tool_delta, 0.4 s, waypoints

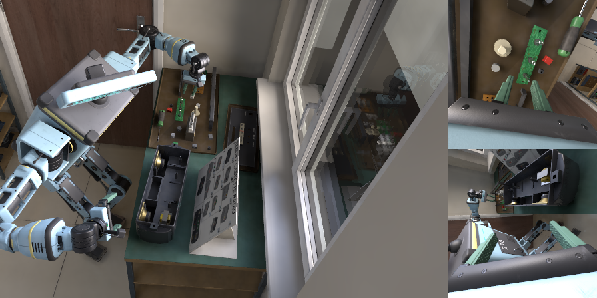R -227 1229 751, 26 52 81, 17 80 -57, 108. L -10 1355 1564, -21 98 -1, -98 -21 -4, 37. Base. Camera 1461, 10 75 66, 99 -13 0

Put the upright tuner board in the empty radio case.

R500500500 L433484495506501456503 B500500500
